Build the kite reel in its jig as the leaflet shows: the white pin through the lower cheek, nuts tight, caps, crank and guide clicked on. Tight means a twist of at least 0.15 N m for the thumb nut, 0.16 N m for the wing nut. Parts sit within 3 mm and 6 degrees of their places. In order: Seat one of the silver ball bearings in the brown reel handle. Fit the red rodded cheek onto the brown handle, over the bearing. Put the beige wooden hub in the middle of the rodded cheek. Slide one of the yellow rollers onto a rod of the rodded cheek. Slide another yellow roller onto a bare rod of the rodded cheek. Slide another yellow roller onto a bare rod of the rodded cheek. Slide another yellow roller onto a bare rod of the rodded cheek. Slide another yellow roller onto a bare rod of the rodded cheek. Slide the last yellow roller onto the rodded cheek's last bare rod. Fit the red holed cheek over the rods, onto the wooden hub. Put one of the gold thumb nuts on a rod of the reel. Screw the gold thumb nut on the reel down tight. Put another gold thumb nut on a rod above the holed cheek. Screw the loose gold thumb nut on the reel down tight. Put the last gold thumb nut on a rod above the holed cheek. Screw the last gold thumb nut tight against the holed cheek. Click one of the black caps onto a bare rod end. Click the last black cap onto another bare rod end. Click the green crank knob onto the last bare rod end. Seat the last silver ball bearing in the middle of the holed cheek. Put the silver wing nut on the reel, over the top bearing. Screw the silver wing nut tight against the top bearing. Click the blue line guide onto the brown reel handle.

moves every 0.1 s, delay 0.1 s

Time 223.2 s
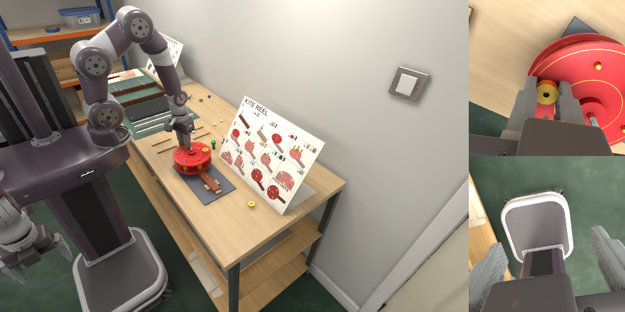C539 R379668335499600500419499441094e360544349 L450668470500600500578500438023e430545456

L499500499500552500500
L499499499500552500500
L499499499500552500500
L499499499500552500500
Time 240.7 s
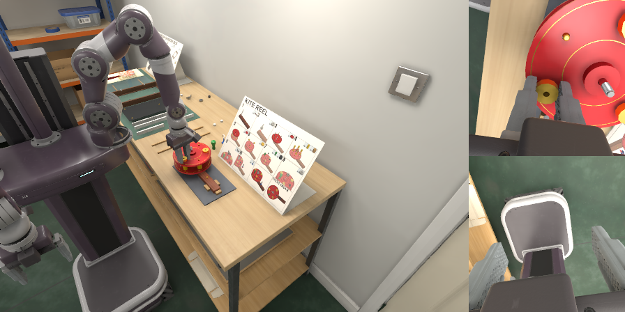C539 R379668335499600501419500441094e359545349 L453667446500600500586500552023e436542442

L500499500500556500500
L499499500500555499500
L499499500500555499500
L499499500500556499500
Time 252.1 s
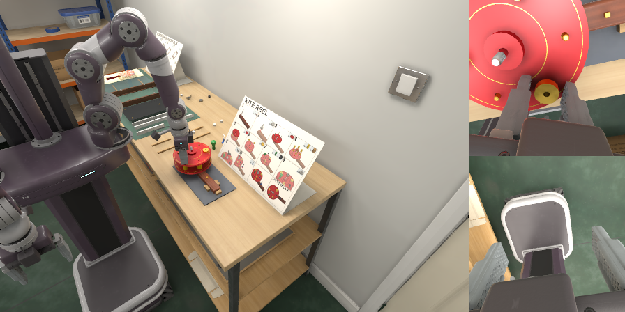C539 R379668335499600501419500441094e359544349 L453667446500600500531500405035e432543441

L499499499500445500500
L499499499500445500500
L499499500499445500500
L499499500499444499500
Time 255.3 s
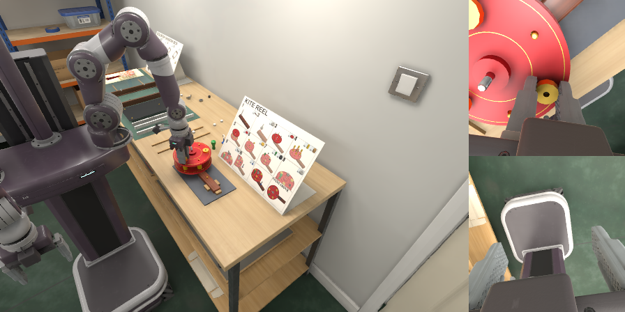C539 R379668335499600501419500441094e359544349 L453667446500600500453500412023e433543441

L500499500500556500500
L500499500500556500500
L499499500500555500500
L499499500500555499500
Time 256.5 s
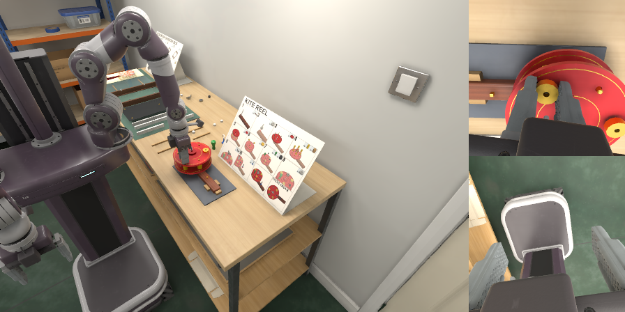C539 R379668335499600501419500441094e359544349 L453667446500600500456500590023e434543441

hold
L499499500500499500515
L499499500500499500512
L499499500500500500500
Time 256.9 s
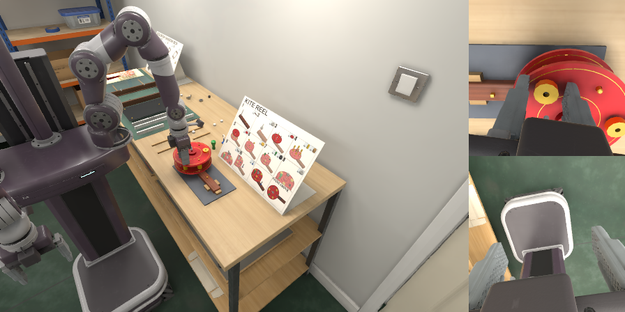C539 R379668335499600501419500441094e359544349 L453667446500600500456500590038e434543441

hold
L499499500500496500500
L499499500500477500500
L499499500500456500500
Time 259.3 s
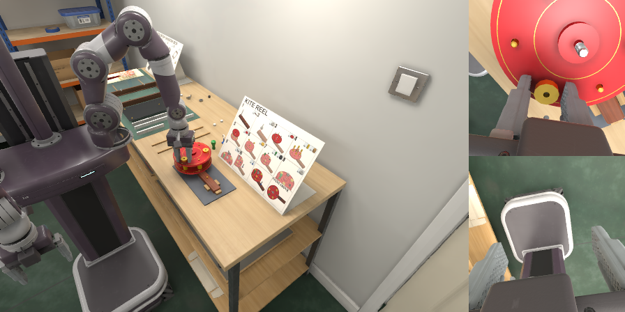C539 R379668335499600501419500441094e359544349 L453667446500600500599500510035e435543441

L499499500500444500500e498500499
L499499500500445500500
L499499500500444500500
L499499500500448500465
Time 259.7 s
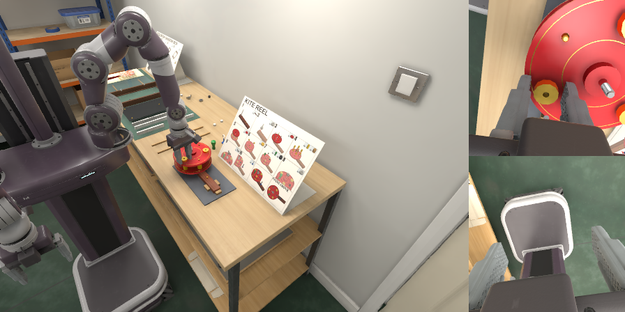C539 R379668335499600501419500441094e359545349 L453667446500600500558500582035e434543441

L499500500500468499500
L499499500500489499500
L499499500
hold
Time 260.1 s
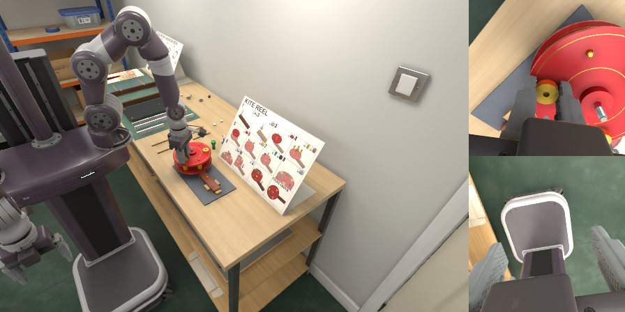C539 R379668335499600501419499441094e359545349 L453667446500600500532500595024e434543441

hold
L499499500500523500500
L499499500500546500500
L499500500500554500500
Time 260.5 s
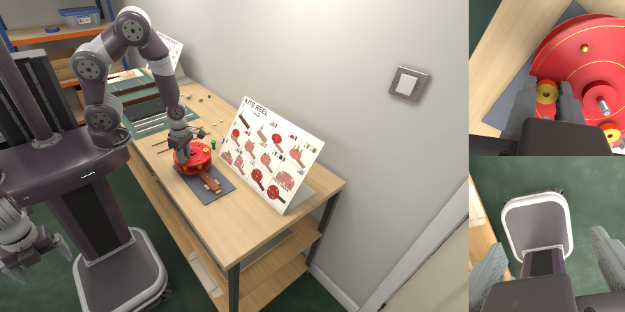C539 R379668335499600501419500441094e359545349 L453667446500600500562500578024e434543441

L499500500500555500500
L499499500500555500500
L499499500500555500500
L499500500500555500500
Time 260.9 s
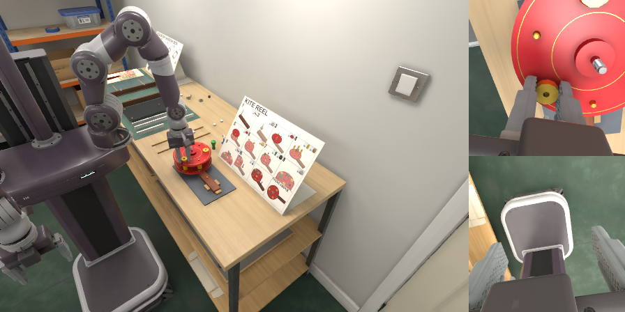C539 R379668335499600501419500441094e359545349 L453667446500600500599500517024e434543441

L499500500501555500500
L499500500501555500500
L499499500500555500500
L499499500500554500500
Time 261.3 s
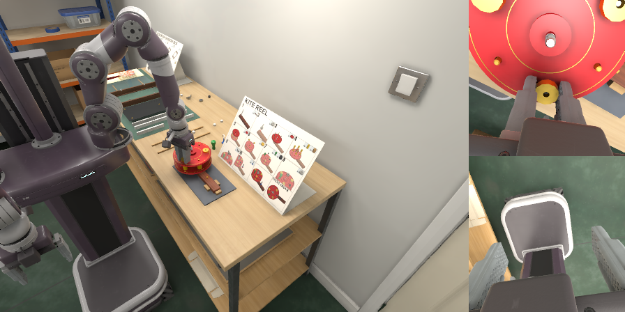C539 R379668335499600501419500441094e359545349 L453667446500600500579500438024e434543441

L499499500500554500500
L499500500500555500500
L499500500501555500500
L499500500501555500500
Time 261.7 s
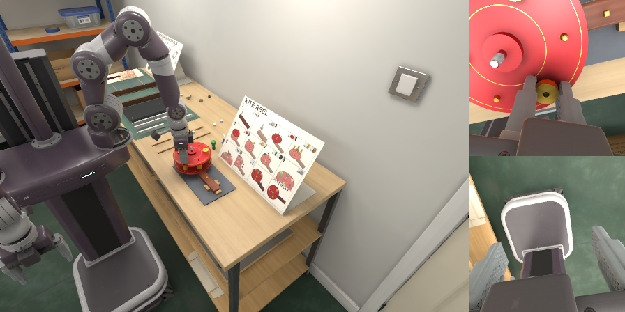C539 R379668335499600501419500441094e359545349 L453668446500600500497500400024e434543441

L500499500500555500500
L500499500500555500500
L499500500500555500500
L499500500501555499500
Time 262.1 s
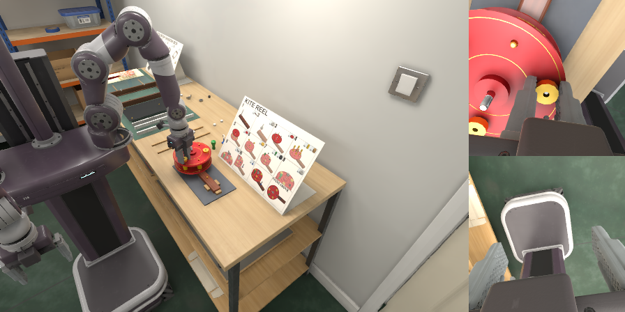C539 R379668335499600501419500441094e359545349 L453667446499600500431499427024e435543441

L499500500501554499500
L500500500500555500500
L500499500500555500500
L500500500500555500500
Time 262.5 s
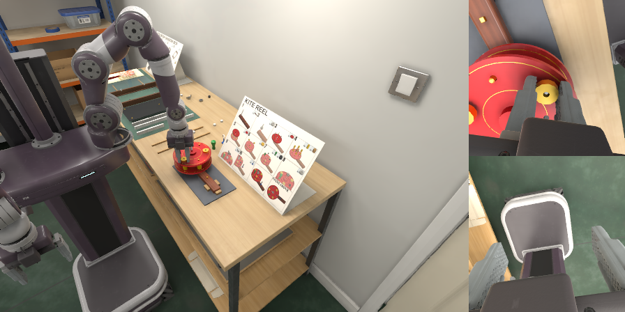C539 R379668335499600501419500441094e359545349 L453668446500600500401500511025e435543441

L500500500500552499500
L500500500500533499500
L500499501500512500500
hold
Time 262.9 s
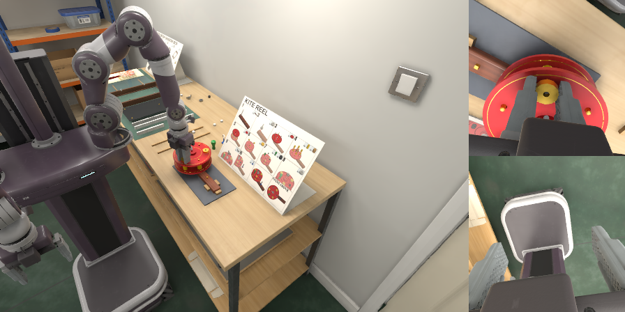C539 R379668335499600501419500441094e359545349 L453668446500600500418500557023e435543442

hold
L500500500500500499513
hold
hold
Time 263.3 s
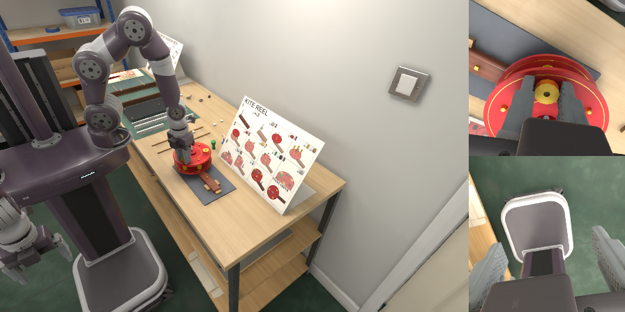C539 R379668335499600501419500441094e359545349 L453668446500600500418500557036e435543442

hold
hold
hold
Re505498496 L498490500e499491499
L498479500
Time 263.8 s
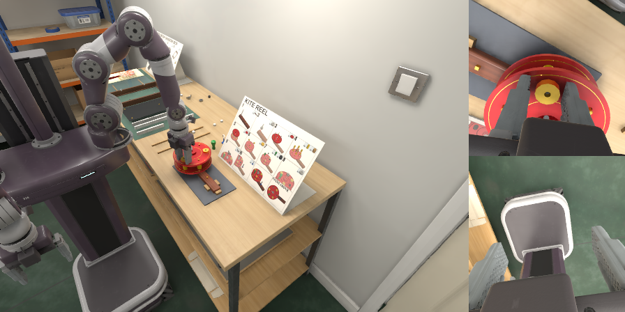C539 R379668335499600501419500441094e359545349 L453667446500600500418500557036e435543442

L499471499
L499467499500500500496
L498471499
L498481499
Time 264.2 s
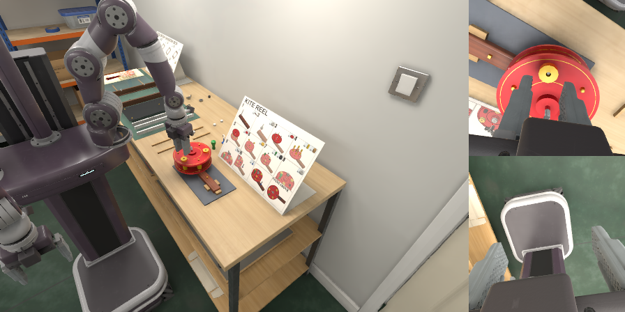C539 R379668335499600501419499441094e360544348 L453655446501600500418501557032e427534439

L499491499500500501500
hold
hold
hold
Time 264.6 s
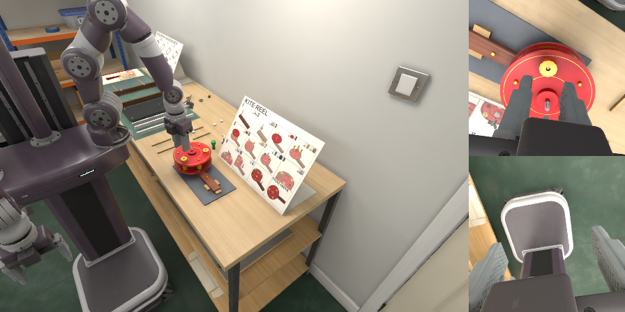C539 R379668335499600501419499441094e360544348 L453651445500600500418500557032e422532438

hold
hold
B497501500
B487506500
B474512500
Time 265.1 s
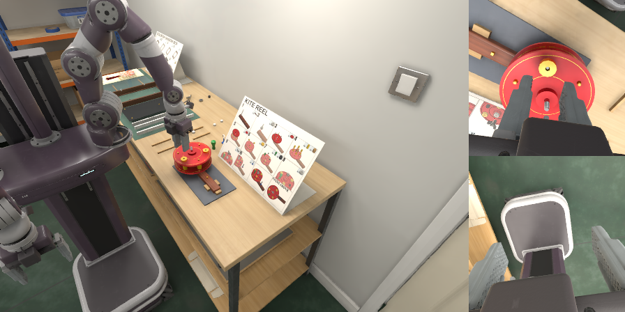C539 R378668336499600501419500441094e360544350 L453651447500600501418500557032e422532441

B462517500
B454520501
B448523501
B446524501
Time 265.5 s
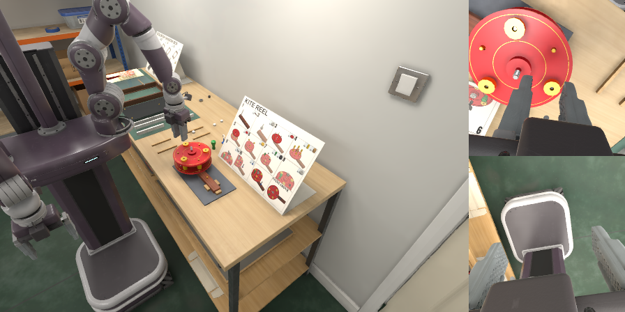C539 R374667355499600500419500441094e356544365 L448651465500600500418500557032e418532455

B448523500
B454520500
B464515500
B476510501
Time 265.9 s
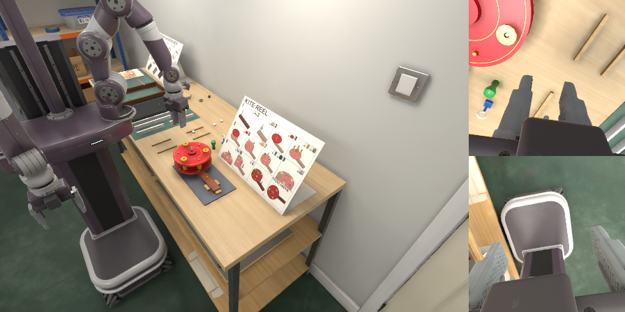C539 R369667378499600500420499441094e352544388 L443652489500600500418500557032e413532479

B489505501
hold
hold
hold
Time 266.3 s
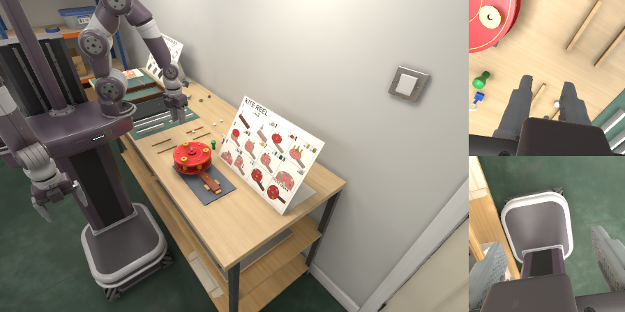C539 R368668382499600501420500441094e350544395 L442651493500600500418500557032e411532485

hold
hold
hold
hold
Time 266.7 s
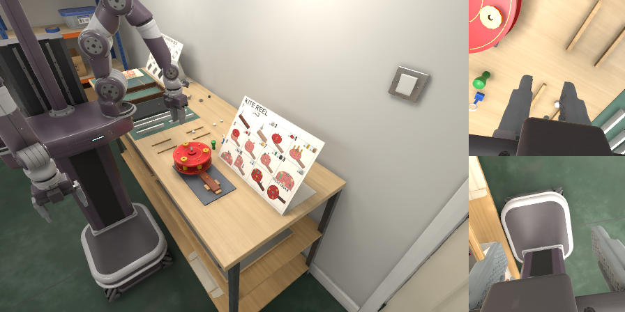C539 R368667382499600500420499441094e350544395 L442652493500600500418500557032e411532485

L507500504499497500500
L517502510499492501500
L532504519497484502500
L544505526496477502500
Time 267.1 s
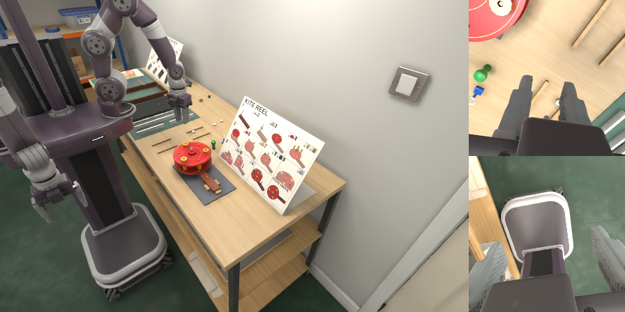C539 R368668382499600501420500441094e350544395 L447652496499600498413500550032e415533487

L550506529495472501500
L552506529494468501500
L551506529493465500500
L551506528493463499500
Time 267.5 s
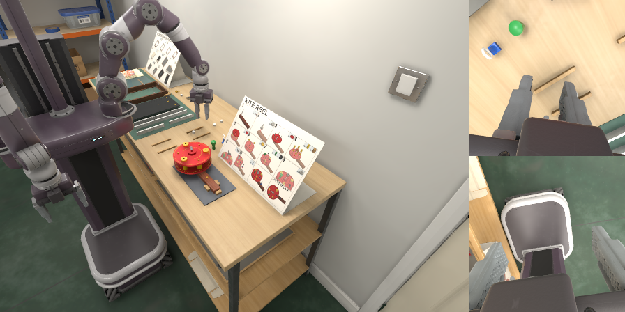C539 R369668382499600501420500441094e350544395 L473656510499599487400499501032e433544500

L550505527493463497500
L550505527493463496500
L551505527494463496500
L552505526494463495500
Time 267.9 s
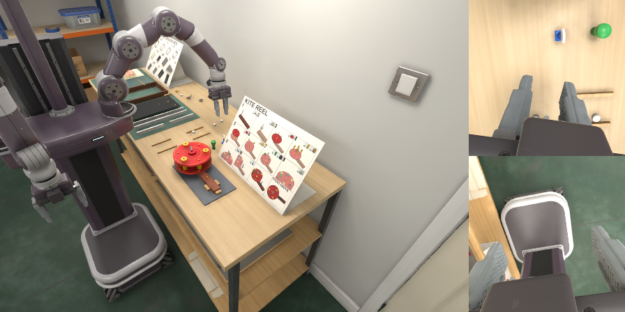C539 R369668382499600501420500441094e350544395 L492658520509598480411499454032e440553507

L554506521495463493500
L556507516496463492500
L558509505496463492500
L560512495497463492500
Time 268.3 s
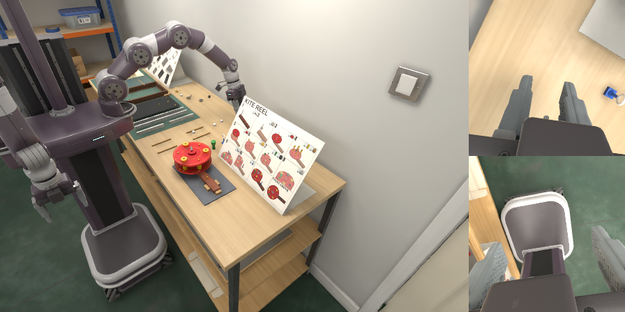C539 R368668382499600500420500441094e350544395 L519663529530594484455499411032e451569512

L558513484498465492500
L553513477499469492500
L545512476500475493500
L535512480500481494500
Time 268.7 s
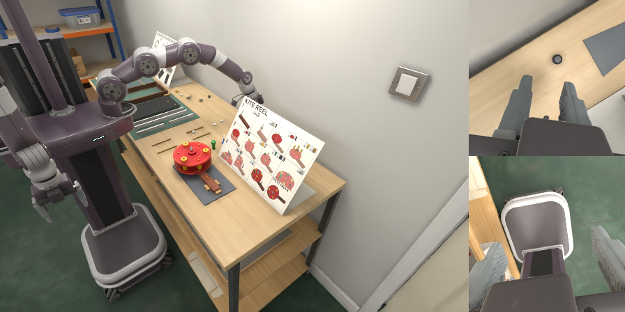C539 R369668382499600501420500441094e350544395 L542670521541591499499500400032e460582503

L521511488501488495500
L509510494501494497500
L503505498
hold
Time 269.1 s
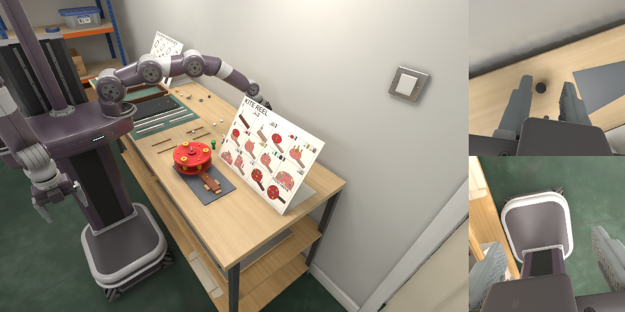C539 R369668382499600501420500441094e350544395 L548674518544589505511500401032e463589499

hold
hold
L499506501
L498514502
L498522503
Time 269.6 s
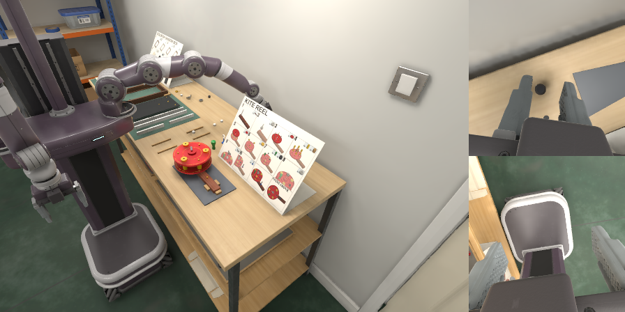C539 R368668382499600501420500441094e350544395 L548677518545589505511500401032e463592499

L499526502
L498522501
L498513500
hold
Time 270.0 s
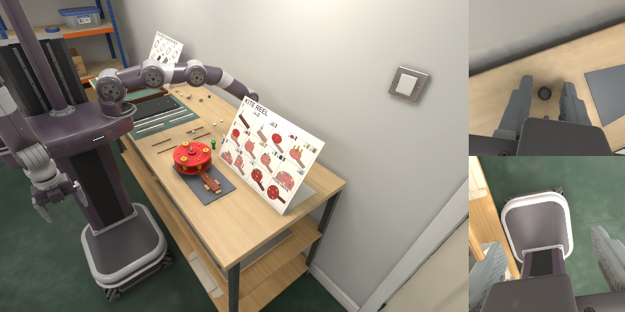C539 R369668382499600501420499441094e350544395 L548687519545589505511500401032e464600500

hold
L499499500
L499499500500500500468
hold
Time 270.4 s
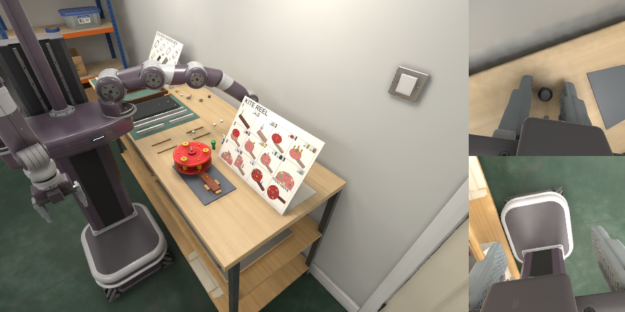C539 R368668382499600501420500441094e350544395 L548688519545589505511500401032e464600500

hold
hold
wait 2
L499489500
L499477500
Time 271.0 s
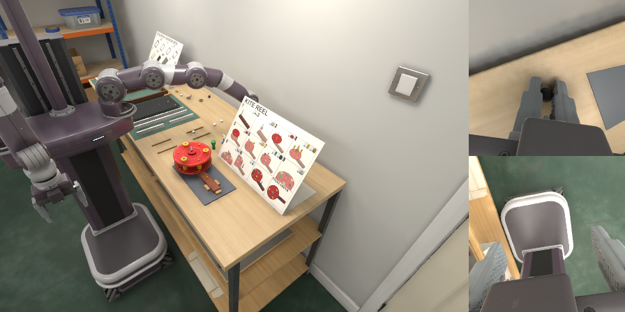C539 R369668382499600501420499441094e350544395 L548687519545589505511500401015e464599500

L498461500
L498447500
L497440500
L498437500
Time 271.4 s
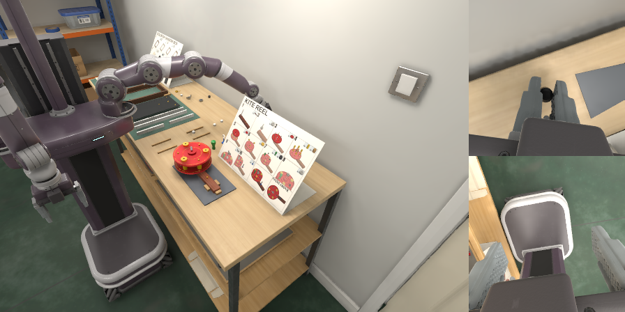C539 R369668382499600501420499441094e350544395 L548672519545589505511500401015e463587499

L498437500
L497437500
L493438496
L488439492
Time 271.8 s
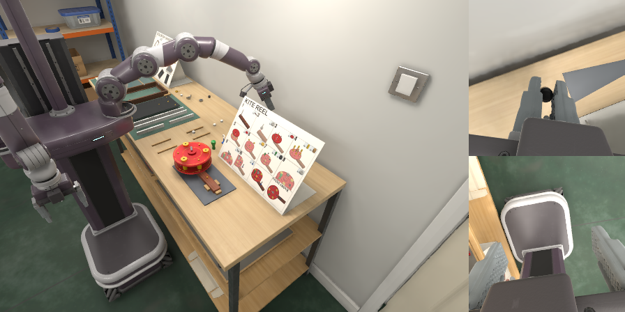C539 R369668382499600501420499441094e350544395 L548646518545589505511500401015e458571498

L483440488
L479443484
L476455473499503501500
L475470460499506501500
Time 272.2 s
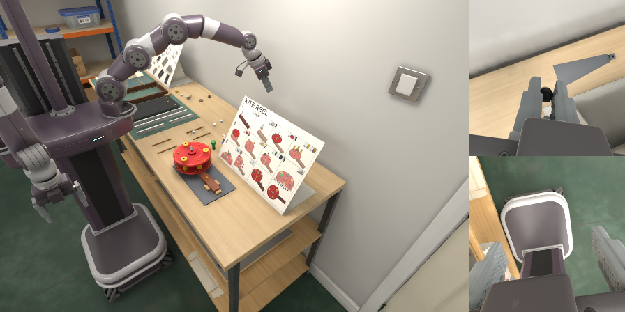C539 R369668382499600501420499441094e350544395 L542620514546589506511500401015e449554494

L475487450500507501500
L476499443500509500500
L476505441499510501500
L476505441499510501500
